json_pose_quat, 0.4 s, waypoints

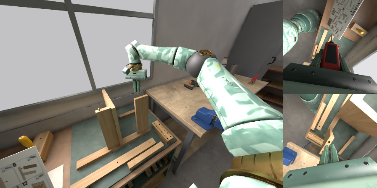R 555 -271 382, -9 1 -100, 71 70 -6, 6. L 450 280 526, 6 -27 -96, 98 20 0, 42. Base. Head -31 32. Camera 133 -46 656, 73 -44 -53, -51 -86 0
{"right": {"position": [0.555, -0.271, 0.382], "rotation": [0.044, -0.385, -0.922, 0.014], "gripper": 0.006}, "left": {"position": [0.450, 0.280, 0.526], "rotation": [0.109, 0.626, 0.767, -0.089], "gripper": 0.042}, "base": [0.000, 0.000, 0.000], "head": [-0.540, 0.560]}

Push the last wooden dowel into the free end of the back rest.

{"right": {"position": [0.550, -0.270, 0.382], "rotation": [0.058, -0.388, -0.920, 0.012], "gripper": 0.005}, "left": {"position": [0.450, 0.280, 0.527], "gripper": 0.032}}
